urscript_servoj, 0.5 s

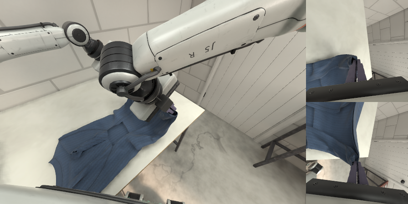R joints 127 -4 -107 104 -79 93 52, 401 -22 215, 44 -39 -81, 60 -54 59, 4. L joints 109 53 -105 93 104 -54 -94, 602 202 213, 44 -39 -81, 60 -54 59, 4. Torso joints 333. Base. Head 8 46. Camera 150 11 503, 69 10 -72, 14 -99 0
servoj([2.2180, -0.0763, -1.8612, 1.8231, -1.3806, 1.6303, 0.9091]) # right
rq_move(247) # right
servoj([1.9049, 0.9209, -1.8297, 1.6268, 1.8078, -0.9449, -1.6331]) # left
rq_move(247) # left
set_torso([0.333])
set_base([0.000, 0.000, 0.0000])
set_head([0.1406, 0.7994])

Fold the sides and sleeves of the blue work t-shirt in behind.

servoj([2.2103, -0.1308, -1.8391, 1.7702, -1.3975, 1.6235, 0.8529]) # right
rq_move(244) # right
servoj([1.9319, 1.0340, -1.8406, 1.6908, 1.7830, -0.9685, -1.6118]) # left
rq_move(244) # left
set_torso([0.331])
set_base([0.000, 0.000, -0.0564])
set_head([0.1420, 0.7993])
